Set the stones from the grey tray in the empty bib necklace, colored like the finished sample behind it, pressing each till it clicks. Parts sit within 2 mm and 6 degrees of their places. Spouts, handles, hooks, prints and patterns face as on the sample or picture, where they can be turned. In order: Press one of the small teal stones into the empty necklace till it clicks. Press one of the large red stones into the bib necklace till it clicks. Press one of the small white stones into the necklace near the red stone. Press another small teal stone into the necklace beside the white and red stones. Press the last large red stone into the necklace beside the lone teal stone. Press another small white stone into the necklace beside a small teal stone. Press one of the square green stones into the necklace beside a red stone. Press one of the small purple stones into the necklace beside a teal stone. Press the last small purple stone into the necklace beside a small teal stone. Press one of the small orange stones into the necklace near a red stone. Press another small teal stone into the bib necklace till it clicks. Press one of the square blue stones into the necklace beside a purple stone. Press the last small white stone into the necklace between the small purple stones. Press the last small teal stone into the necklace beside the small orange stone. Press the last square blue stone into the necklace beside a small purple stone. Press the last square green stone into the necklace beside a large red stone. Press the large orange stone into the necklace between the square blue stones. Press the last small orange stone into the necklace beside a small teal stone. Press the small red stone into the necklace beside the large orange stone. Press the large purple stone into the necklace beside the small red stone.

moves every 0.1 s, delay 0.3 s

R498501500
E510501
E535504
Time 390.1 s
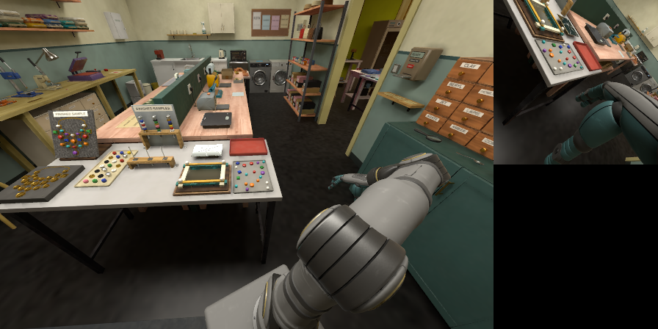C538 R581603339500600500457500590081t513490603i518589604m503590605e530549272 E475538

E568507
E595510
E605511
R499501501 E595510
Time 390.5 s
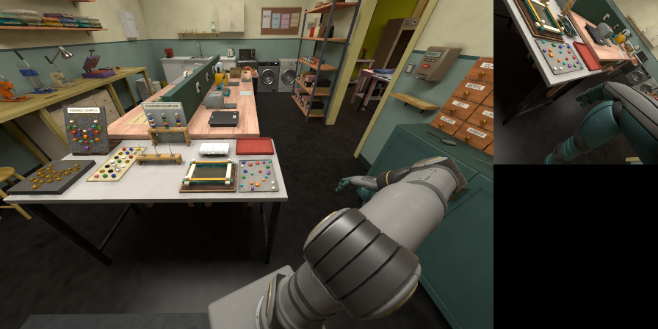C539 R593602329500600500468500595081t513490603i518589604m503590605e535549269 E482539

E567507
hold
hold
hold
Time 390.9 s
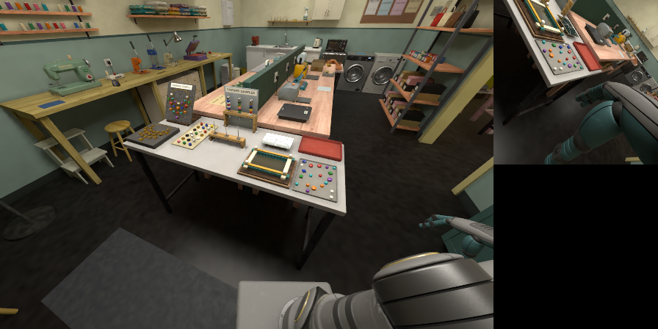C541 R626601286500600500508500600081t513490603i518589604m503590605e548548253 E505542

hold
hold
hold
hold
B502503496
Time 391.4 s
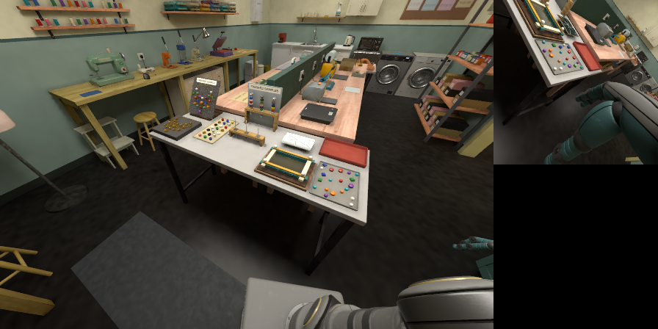C542 R629601279500600500514500599081t513490603i518589604m503590605e550548251 E508542

B506508487
B511516475
B516523464
B521529453
B525534444
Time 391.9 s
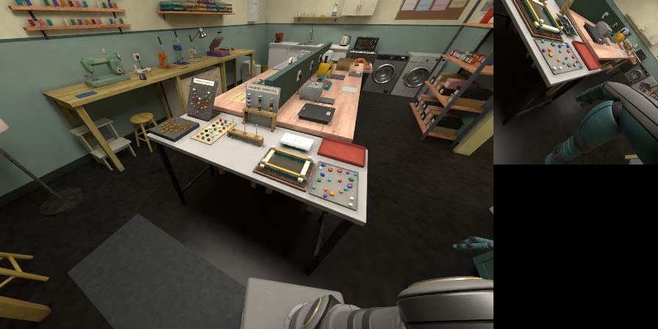C542 R629601279500600500513500599081t513490603i518589604m503590605e550548251 E508542

B529539436
B533543429
B535546425
B536547422
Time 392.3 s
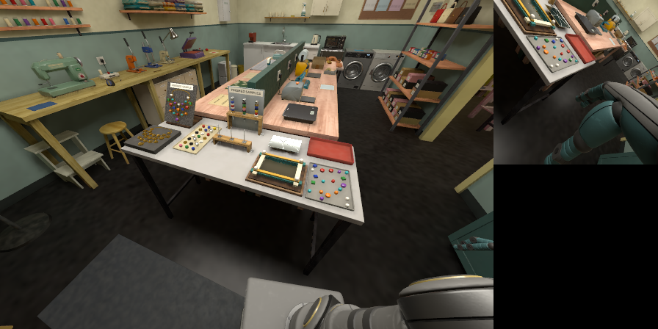C542 R629602279500600500514500599081t513490603i518589604m503590605e550548251 E508542

B537548421
B536548423
B535546426
B533542431
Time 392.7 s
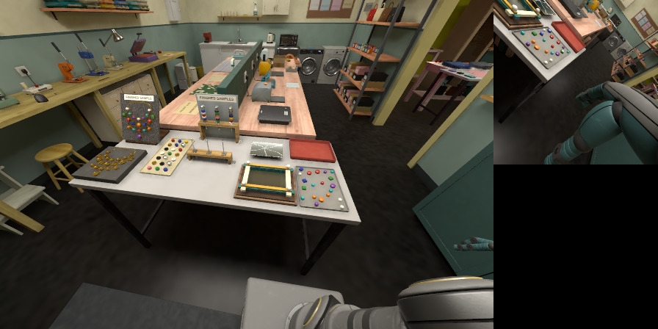C542 R629601277500600499513501599081t513490603i518589604m503590605e554548244 E508542

B529538438
B525534446
B521528456
B516521467
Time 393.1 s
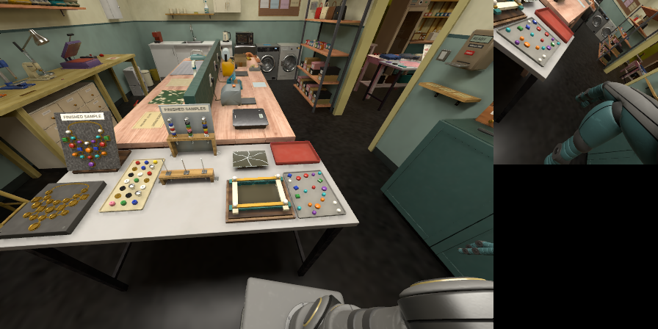C542 R629601275500600500514500599081t513490603i518589604m503590605e551548246 E508542

B510514478
B504507489
hold
hold
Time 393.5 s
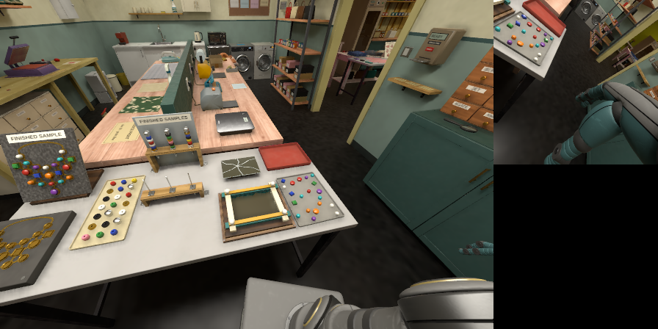C543 R629601275500600500514500599081t513490603i518589604m503590605e551548246 E508542

hold
hold
hold
hold
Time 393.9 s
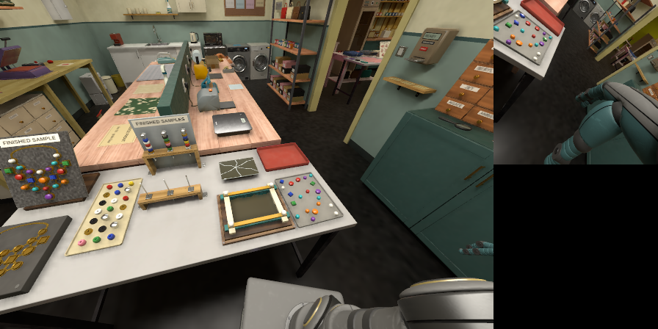C542 R629601275500600500514500599081t513490603i518589604m503590605e550548246 E508542

hold
Ri499500500m500489500
Ri497500500m500467492
Ri496500500m501453473
Ri496500500m502462461
Rm502481467
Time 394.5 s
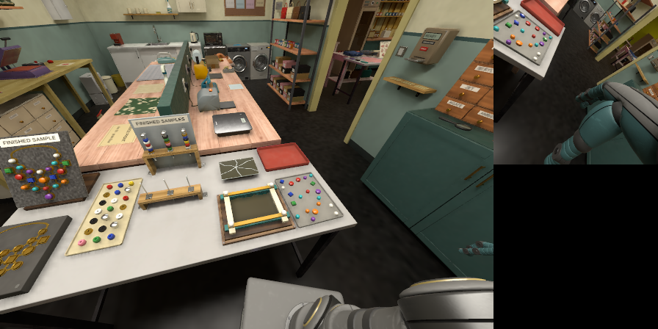C542 R629601275500600500514500599080t513490603i517589604m503575604e550548246 E508542

Rm501495483
Rm500499494
hold
R499502501t500504501i500492500
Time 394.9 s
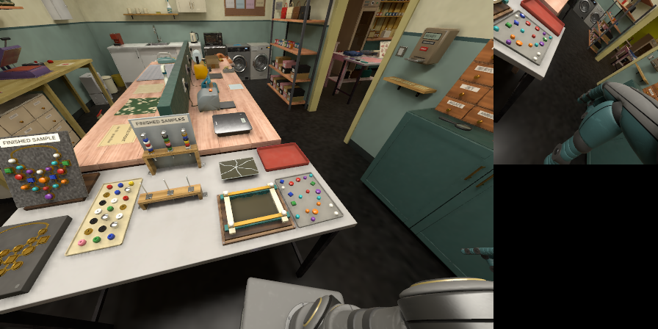C542 R629601275500600500514500599061t513489603i513589604m505537564e550548246 E508542

R496503506t500508500i500486493
R491506514t500511496i500485488
R485509523t500512490i500489488
R480512531t500512487i501490493
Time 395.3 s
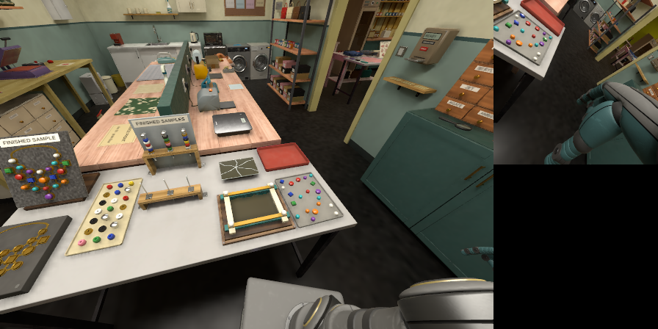C542 R628601276500600500514500599052t513494604i513579603m505537563e550548246 E508542

R476514539t500511491i501489498
R473516545500499500500t501511495i501495500
R472516547t501510498i501495500
R471517547t500505499i500496500
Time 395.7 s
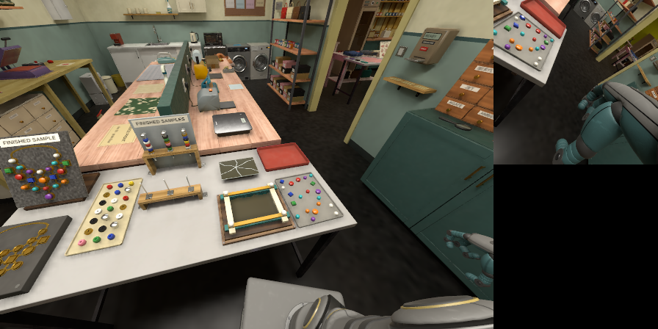C542 R621605288500600500514500599028t513509592i514564591m505537563e545548242 E508542

R471517547
R471517547
R472517547t500501500
R472517546501499500500t501502500
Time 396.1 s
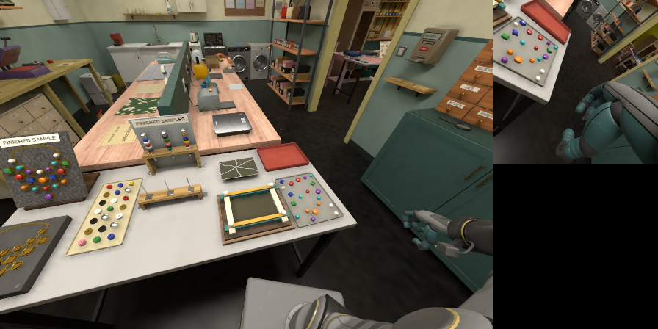C542 R611611306500600499513501599017t513518590i514558592m505537563e543548240 E508542

R472516546
R474515542t500501499i500497499m500500499
R478513536t500501500i500500499m501500500
R483510527t500501500i500501500m500500501
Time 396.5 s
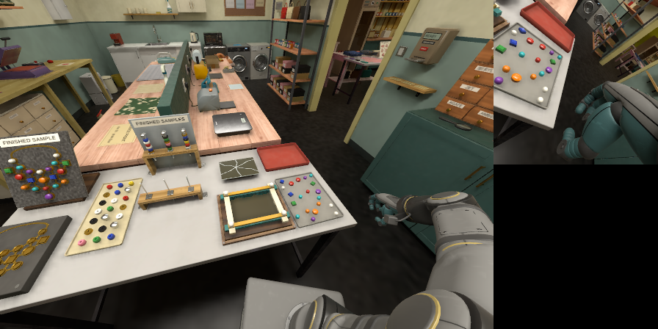C542 R599618327500600499512501599015t514520590i514558592m505537562e545548244 E508542

R488507518m500500501
R493504510
hold
R500501500
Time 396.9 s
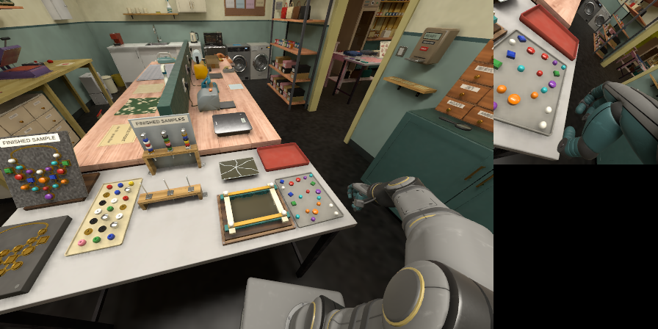C542 R592622337500600499512501599014t514521590i514558591m505536563e547547249 E508542

hold
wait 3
R501501497
R501501496
hold
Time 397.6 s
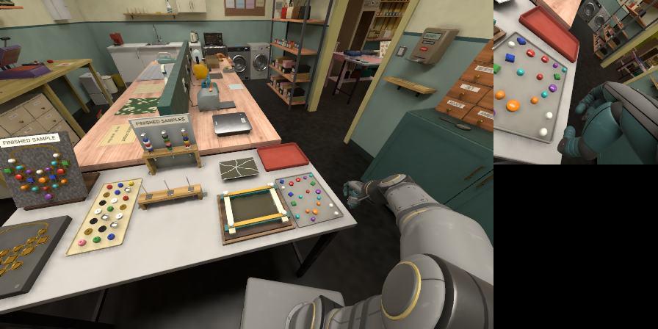C542 R592622338500600500512500599014t514521590i514558591m505536563e547547250 E508542

hold
hold
hold
R500500499
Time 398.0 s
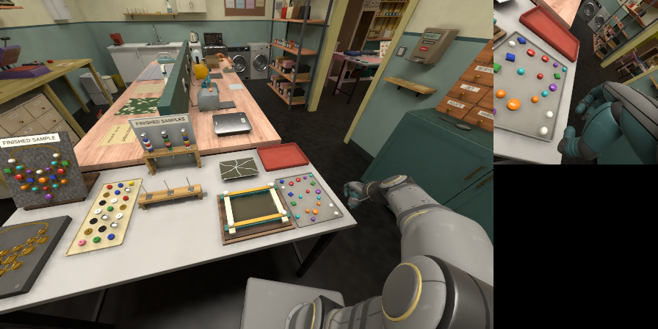C542 R592622337500600500512500599014t514521590i514558591m505536563e547547249 E508542

Re503506508
Re502511507
R501500498e502516505
R500499498e502518504
Re502520504
Re502522505
Re502523505
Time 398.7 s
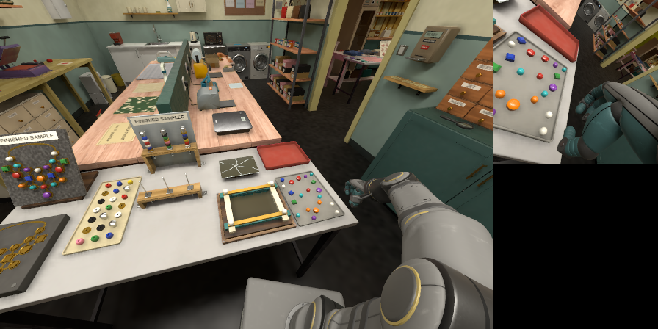C542 R592618337500600500512500599014t514521590i514558591m505536563e546548248 E508542

Re502523506
Re503522507
Re503521507
R500501498e504518508
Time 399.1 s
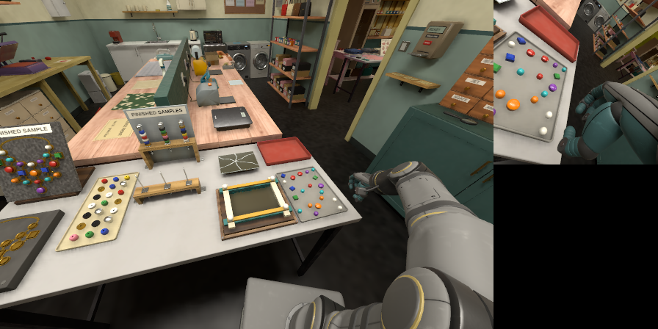C542 R592609337500600500512500599014t514521590i514558591m505536563e545549246 E508542

Re504515508
Re504511509
R500502498
hold
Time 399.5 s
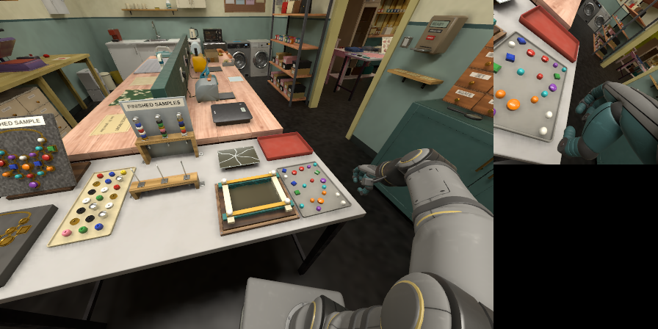C542 R592601337500600500512500599014t514521590i514558591m505536563e545548246 E508542

hold
R493507505
R485513513501501500500
R476520522501502500500
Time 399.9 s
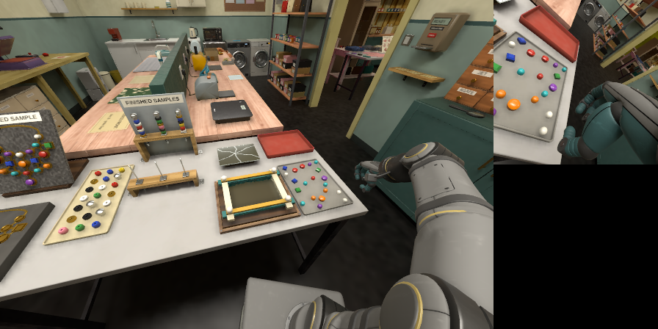C542 R592599337500600500512500599014t514521590i514558591m505536563e544548246 E508542

R469523527
R463526531500502500500
R461528533500503500500
R461529533
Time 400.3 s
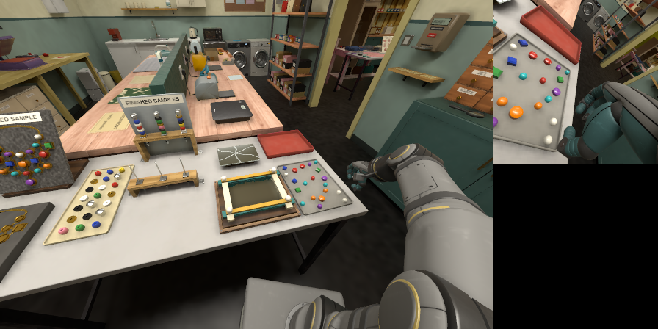C542 R586604343500600500513500599014t514521590i514558591m505536563e545547248 E508542

R465529531501502500500
R471527524501502500500
R479524517501503501500
R487518510
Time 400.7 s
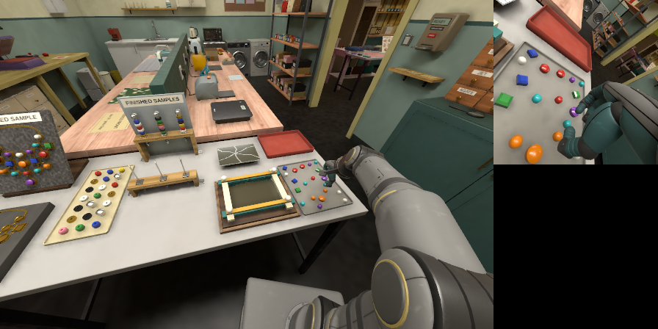C542 R571615356500600500516500599014t514521590i514558591m505536563e547548256 E508542

R493513505500502500500
R498507501
hold
hold
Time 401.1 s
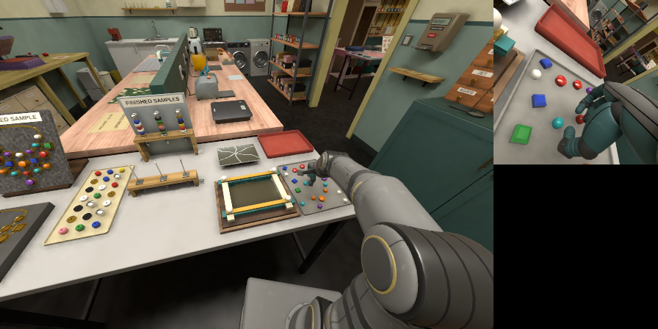C542 R564623363500600500519500598014t514521590i514558591m505536563e548548261 E508542

hold
R501504497
R500508497
R500511497
R500510498t500502500i500497500
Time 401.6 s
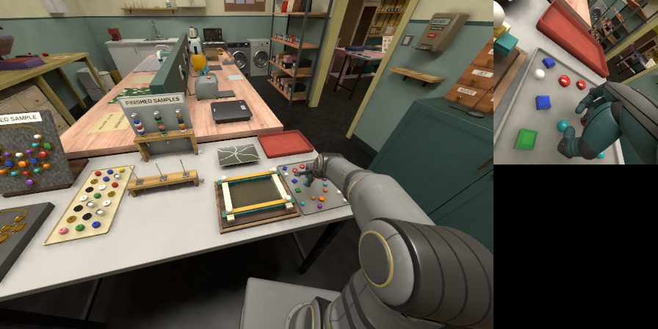C542 R563624363500600500520500598014t514521590i514558591m505536563e548548262 E508542

R501508498t500505500i500495500
hold
R501502499i501495500
R500501499i501495500
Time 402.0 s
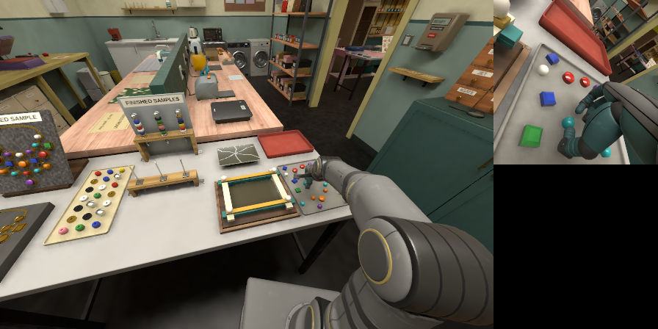C542 R563628363500600500520500598012t514522590i514557591m505536563e549549263 E508542

Rt501501500i501495500
Rt500502500i500495500
Rt500500499i500499499m500500499
R501500498t500502499i500497498m500500498
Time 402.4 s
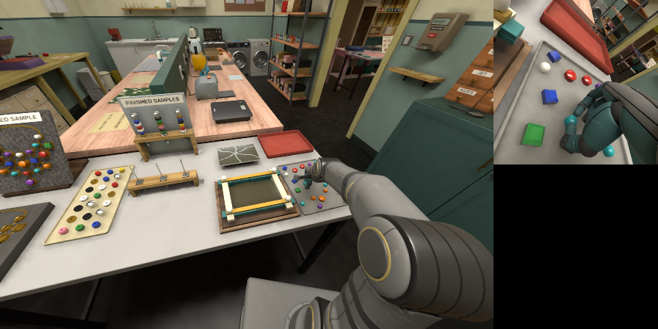C542 R563628363500600500520500598005t514526590i515551592m505536563e549549263 E508542

R501497498500501500500m500500497
R501492497501502500500t501504499i501496499m500500497
R500484496501503500500t501505498i501496498m500500497
R499476492500504500500t501506498i501495498m500500497
